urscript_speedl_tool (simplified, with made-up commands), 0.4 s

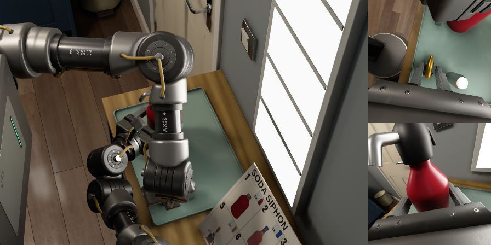R -49 1216 923, 60 21 77, 79 0 -62, 83. L -50 1299 751, -14 91 40, 94 0 33, 29. Camera 2100, 0 80 60, 100 0 0

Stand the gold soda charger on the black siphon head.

right: speedl(in_tool([0.000, 0.000, 0.000, 0.00, 0.00, 0.00]), a=5)
right: rq_move(80)
left: speedl(in_tool([0.001, 0.000, -0.001, 0.00, 0.00, 0.00]), a=5)
left: rq_move(225)
